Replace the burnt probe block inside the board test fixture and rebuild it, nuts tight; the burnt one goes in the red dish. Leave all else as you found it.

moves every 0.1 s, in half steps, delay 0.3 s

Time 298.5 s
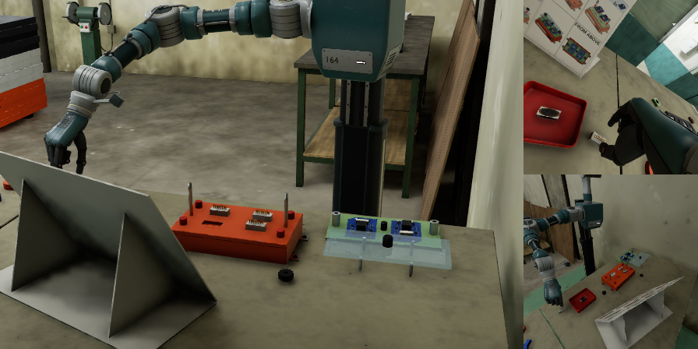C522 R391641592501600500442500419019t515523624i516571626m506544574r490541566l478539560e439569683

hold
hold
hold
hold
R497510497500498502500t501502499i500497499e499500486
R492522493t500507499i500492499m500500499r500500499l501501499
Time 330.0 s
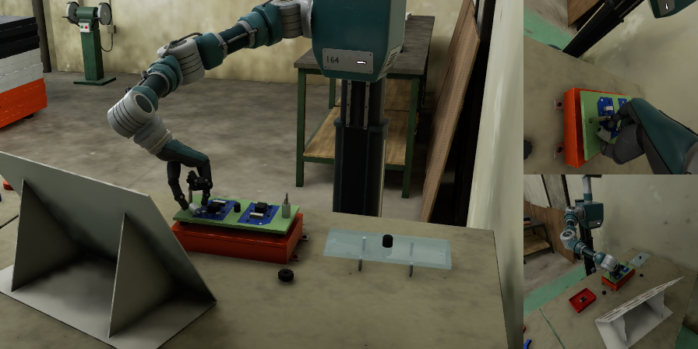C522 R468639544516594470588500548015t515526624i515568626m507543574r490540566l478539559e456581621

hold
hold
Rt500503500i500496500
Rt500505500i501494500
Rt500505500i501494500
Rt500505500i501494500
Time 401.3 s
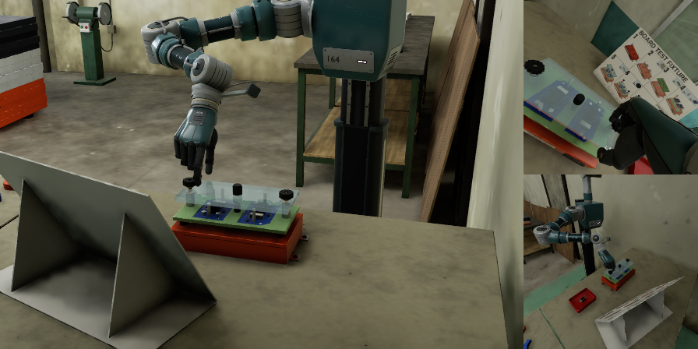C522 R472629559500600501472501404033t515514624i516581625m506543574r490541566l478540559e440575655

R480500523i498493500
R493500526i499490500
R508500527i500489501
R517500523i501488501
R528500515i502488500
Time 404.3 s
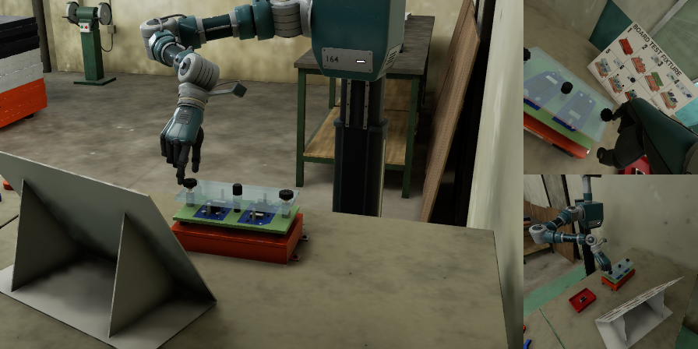C522 R465630563499600500471500404035t515514624i512586625m506543574r490541566l479540559e439573662

R529502482i501501501
R514502479i500504501
R502500479i499507501
R492498481i499506500
R483498485i499507500
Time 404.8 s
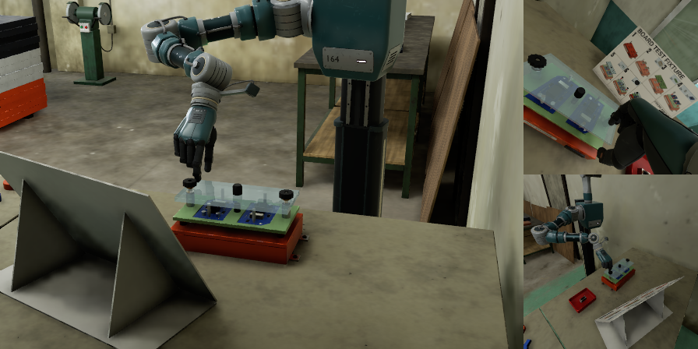C522 R472630562500600501472500404028t515515624i516572625m506543574r490541566l479540559e440575658

R474498491i498508500
R465498501i497510500
R462498512i497509500
R466500523i497502499
R486500530i497495500
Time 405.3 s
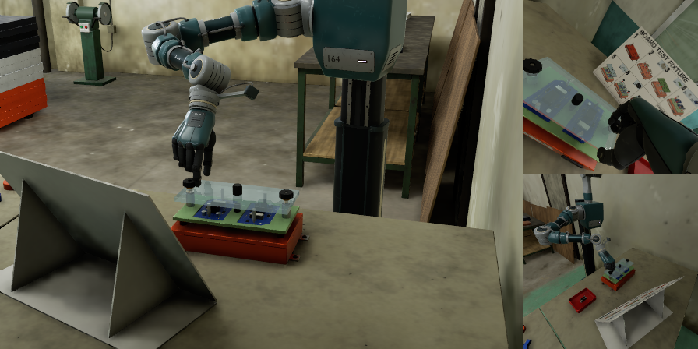C522 R472630558500600501473501404030t515515624i518575625m506543574r490541566l479540559e440575655

R504498528i498492500
R515498521i500491500
R523498513i501492500
R532500507i502492500
R537500500i502493500e501498487
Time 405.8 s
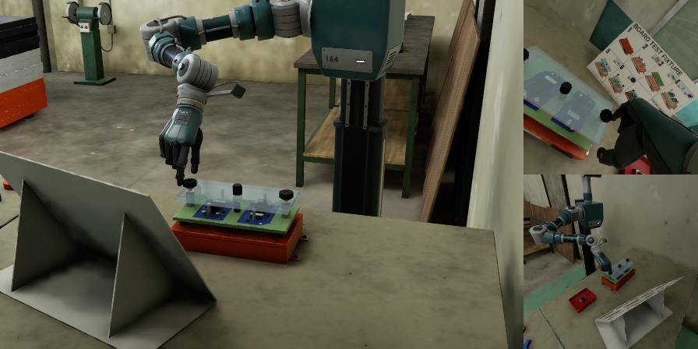C522 R465630563500600500472500404035t515514624i512586625m506543574r490541566l479540559e439574662

R541500489
R530500479
R517502476i501504501
R501500477i501505501
R492498481i500506501
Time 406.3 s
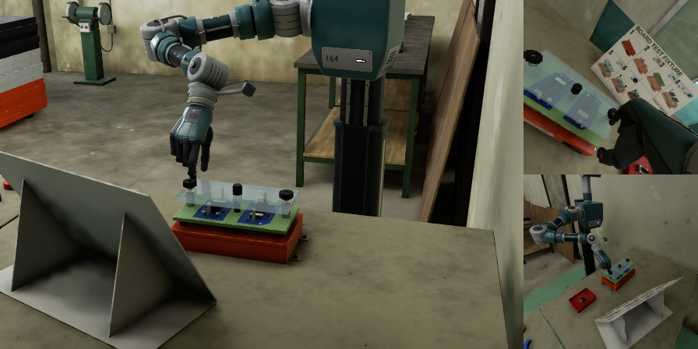C522 R471630564499600500471500404029t515515624i514573625m506543574r490541566l479540559e439574660

R483498485i499507500
R474498493
R468498503i498507500
R464500514i498506500
R470500523i497499500
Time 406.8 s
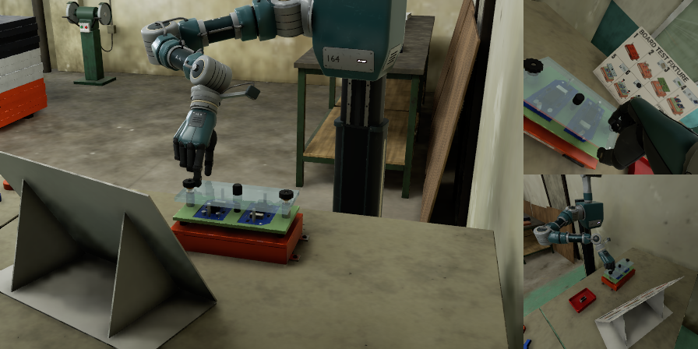C522 R472630559500600501472501404030t515515624i517575626m506543574r490541566l479540559e440575655

R483500528i497494500
R497500525i498490500
Ri499489500
Ri501490499
Ri502493499
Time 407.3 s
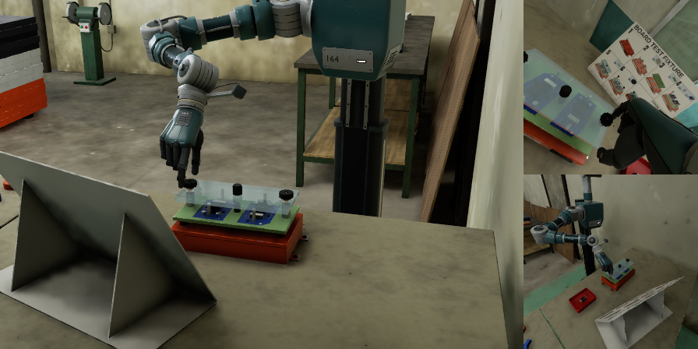C522 R465630561500600500472500404037t515514624i514588625m506543574r490541566l479540559e439574660

hold
R507498503
R511498506i502498501
R514498509
R517500511
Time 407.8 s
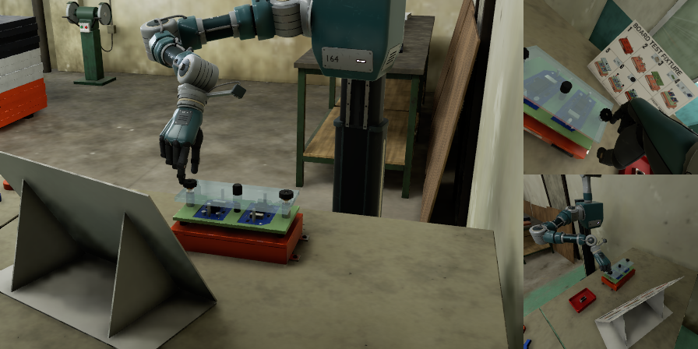C522 R464630563500600501471500404031t515514624i514578624m506543574r490541566l479540559e439574661

R518500508
R519500504
R520500500i503500500
R520500500i502502500
R520500500i502505501
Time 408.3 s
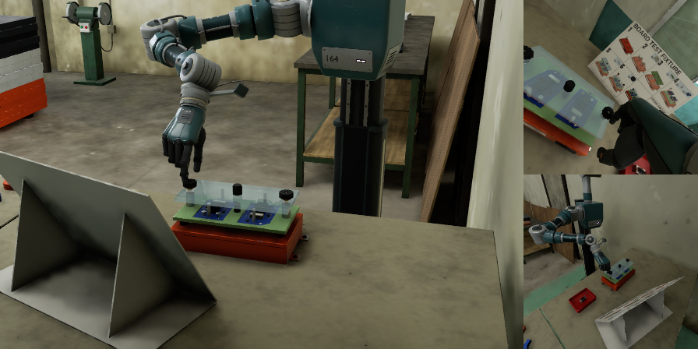C522 R466630564499600500471500404030t515515624i514576625m506543574r490541566l479540559e439574662

R518500496i501507501
R515500495i501508501
R513500493i500508500
R512500491i500509500
R512500491i499510500
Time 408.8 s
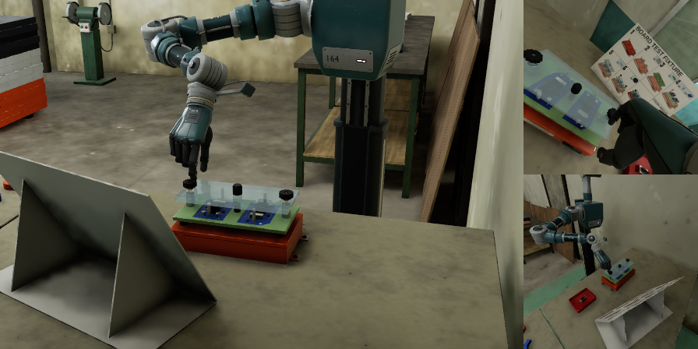C522 R470630565499600500471500404029t515515624i516574625m506543574r490541566l479540559e439575661

R510500490i499510500
R506500489i499510500
R503500487i499510500
R501498487i498509500
R498498488e499494494
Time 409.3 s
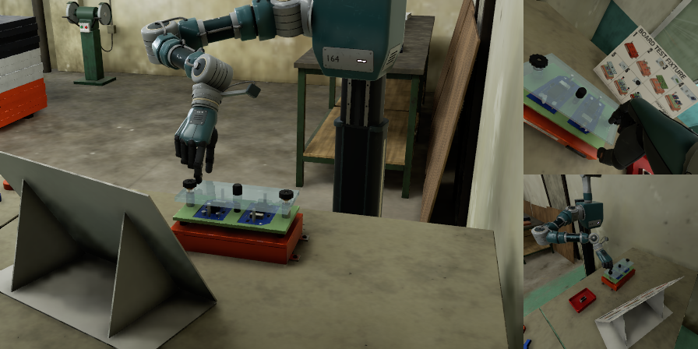C522 R473630563500600501472501404030t515515624i516577625m506543574r490541566l479540559e440575658

R494498489i498505500
R490498492i498503500
R490498492i498502500
R489498494i498501500
R487498499i498499500
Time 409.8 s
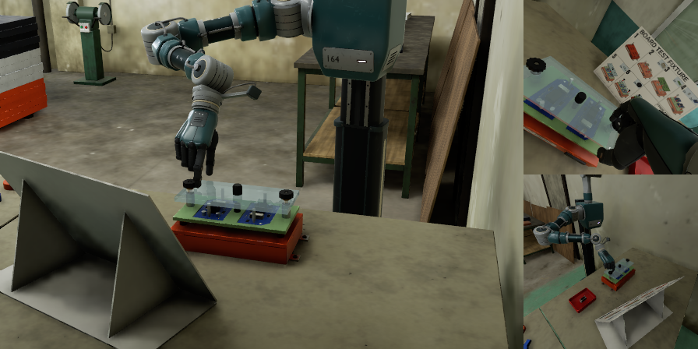C522 R473630559500600501472501404034t515515624i516583625m506543574r490541566l479540559e440575655

R486498503
R484498503i499497500
R482500504i499495500
R485500507i499493499
R488500511i499491499
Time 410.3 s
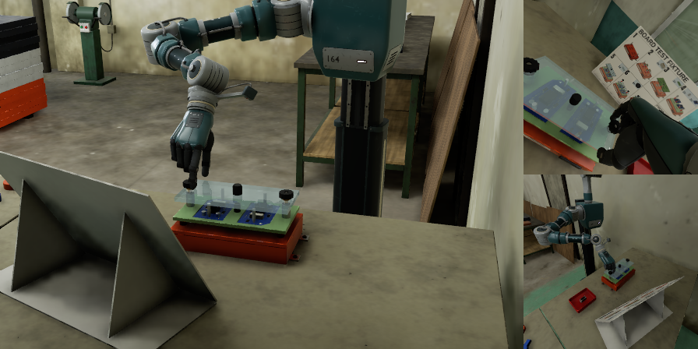C522 R471630558500600500473500404035t515514624i515585626m506543574r490541566l479540559e440575655

R490498512i499489499
R490498512i499487500
R493500514i500486500
R495500515i501485499
R500500518i502484499
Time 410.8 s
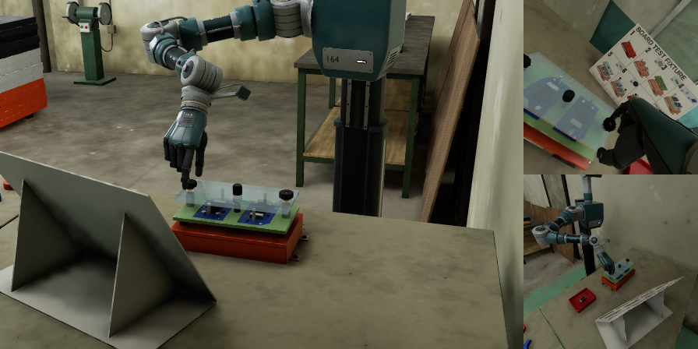C522 R467630558500600500472500404036t515514624i514587625m506543574r490541566l479540559e440574657

R502500518i502484499
R504500518i503483499
R508500517i503483499
R513500514i502493499
R514500509i501500500
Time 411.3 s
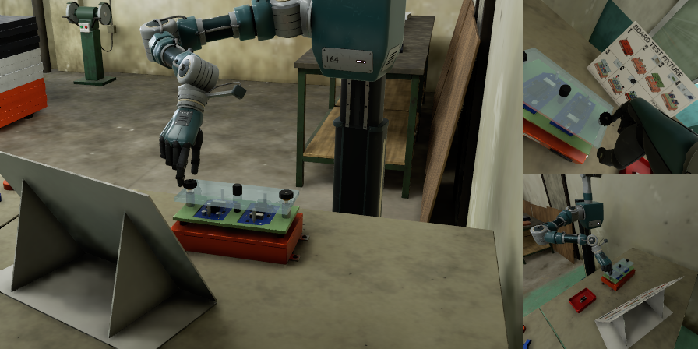C522 R465630560500600500472500404035t515514624i513584625m506543574r490541566l479540559e439574660

R510500508i500508501
R511500506i499510501
R515500503i499510501
R516500501i500509501
R518500498i501509501
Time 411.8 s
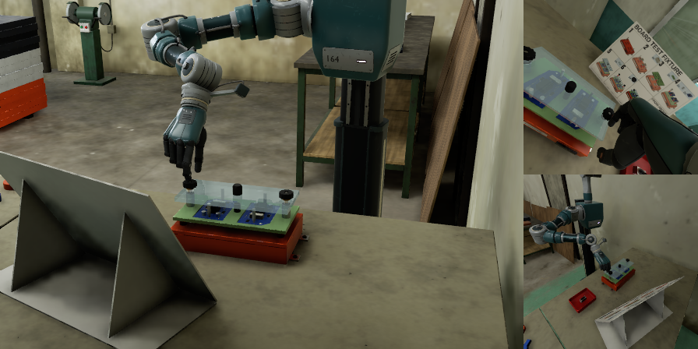C522 R466630564499600501472500404028t515515624i516571624m506543574r490541566l479540559e439574662

R522500495
R504498499500500500500i502508500 B500500500
R502500502500498500500
Ri502508500
Ri501508501
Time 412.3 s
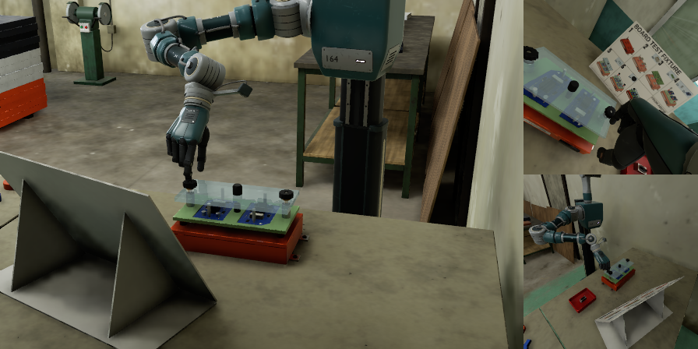C522 R468630565499600501470500404031t515515624i514577625m506543574r490541566l479540559e439574662

hold
Ri502508500
Rt500501500i501504500
R504492501t500502500i501499500
R505478505500496498500t500507499i500493499m500500499r500500499l500500499
R503474493500484498500t500511499i501488499m500500497r500500497l500500497
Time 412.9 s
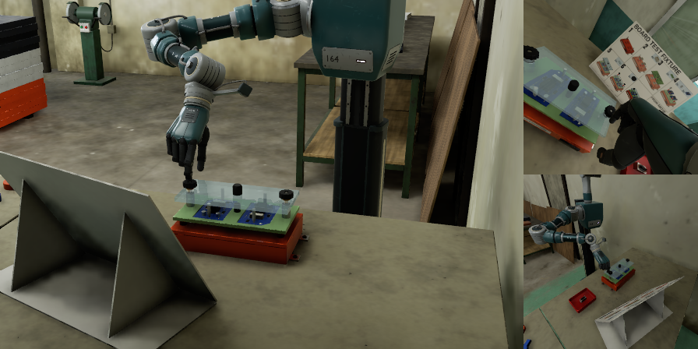C522 R468630566499600500471500404032t515514624i515579626m506543574r490541566l479540559e439574663

R499482476500466500500t501513498i501487498
R497492458500450500500t500498501i500503501m500500499r500499500l501500500
R497498447500440500500i499507501m500500502r500500502l500499502
R498500451500444498500t499493501i499507501r500500502l500500502
R500502461500454498500m500500502r500500502l500500502
